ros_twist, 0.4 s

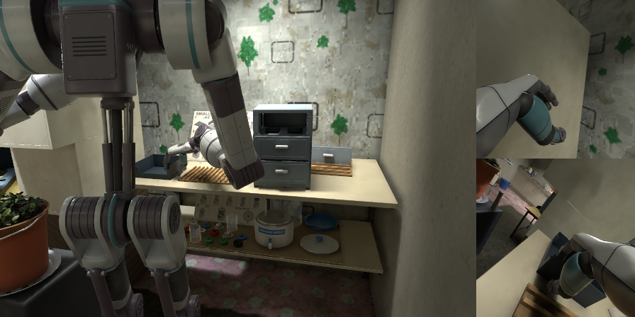R 647 56 785, 19 26 -95, 16 94 29, 28, tips 21 34 154, 30 82 154, 6 82 154. L 656 298 1217, 79 -11 -60, -47 -73 -49, 56, tips 22 -20 153, 30 -96 155, 6 -96 154. Base. Camera -828 -343 1253, 96 6 -27, 5 -100 -3

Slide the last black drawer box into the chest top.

right_twist: {linear: {x: 0.000, y: 0.000, z: 0.000}, angular: {x: 0.00, y: 0.00, z: 0.00}}
right_gripper: {position: 0.017}
right_thumb: {thumb_x: -0.001, thumb_y: 0.019, thumb_z: 0.000}
right_index: {index_x: 0.000, index_y: -0.011, index_z: 0.000}
right_middle: {middle_x: 0.000, middle_y: -0.013, middle_z: 0.000}
left_twist: {linear: {x: 0.000, y: 0.000, z: 0.000}, angular: {x: 0.00, y: 0.00, z: 0.00}}
left_gripper: {position: 0.056}
left_thumb: {thumb_x: 0.000, thumb_y: 0.000, thumb_z: 0.000}
left_index: {index_x: 0.000, index_y: 0.000, index_z: 0.000}
left_middle: {middle_x: 0.000, middle_y: 0.000, middle_z: 0.000}
cmd_vel: {linear: {x: 0.000, y: 0.000}, angular: {z: 0.000}}
